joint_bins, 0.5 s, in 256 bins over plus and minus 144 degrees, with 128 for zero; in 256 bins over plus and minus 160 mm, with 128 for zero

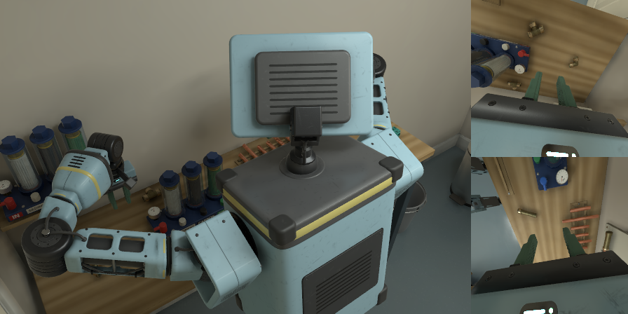R joints 120 43 -101 108 -75 87 -30, 426 -196 277, 0 1 -100, 100 5 0, 52. L joints 121 64 -104 113 100 -91 48, 404 329 264, 0 0 -100, 0 100 0, 30. Torso joints 510. Base. Camera -500 500 1190, 63 -40 -67, -55 -84 -2

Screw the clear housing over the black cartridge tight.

128 138 129 131 126 131 81 120 128 128 128 128 128 128 128 70 127 128 128 128
